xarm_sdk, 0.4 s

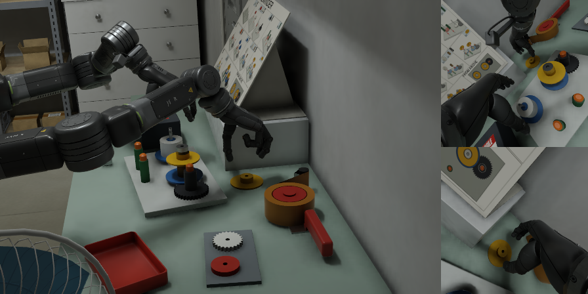R 731 -142 937, 0 0 -100, 100 10 0, 60, tips 15 9 125, 24 84 125, 6 84 126, -10 41 66, -22 40 59. L 568 6 996, 0 0 -100, -96 27 0, 96, tips 15 12 123, 21 -106 124, 4 -106 125, -13 -107 122, -28 -104 102. Base. Camera 442 -1449 1537, 16 90 -40, 98 -19 -4
right.set_servo_cartesian([730.9, -141.9, 936.9, -179.8, 0.0, 95.5])
right.set_gripper_position(534)
right.move_thumb(15.0, 8.9, 124.6)
right.move_index(23.8, 84.0, 125.5)
right.move_middle(6.4, 84.4, 125.6)
right.move_ring(-9.9, 40.7, 66.2)
right.move_little(-21.8, 39.6, 58.7)
left.set_servo_cartesian([567.5, 6.3, 996.0, 179.8, -0.1, -105.7])
left.set_gripper_position(850)
left.move_thumb(15.0, 12.0, 123.1)
left.move_index(21.1, -105.7, 124.2)
left.move_middle(4.0, -106.2, 125.3)
left.move_ring(-12.5, -106.9, 121.5)
left.move_little(-28.1, -104.4, 102.2)
base.move(0.0, 0.0, 0.0)

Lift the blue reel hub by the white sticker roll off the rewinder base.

right.set_servo_cartesian([731.2, -140.2, 936.5, -179.8, 0.1, 95.5])
right.set_gripper_position(536)
right.move_thumb(15.0, 8.7, 124.6)
right.move_index(23.7, 84.2, 125.5)
right.move_middle(6.4, 84.6, 125.6)
right.move_ring(-9.9, 40.7, 66.4)
right.move_little(-21.2, 39.1, 59.2)
left.set_servo_cartesian([567.7, 7.6, 995.8, 179.9, 0.0, -105.7])
base.move(-0.1, 0.0, 0.0)
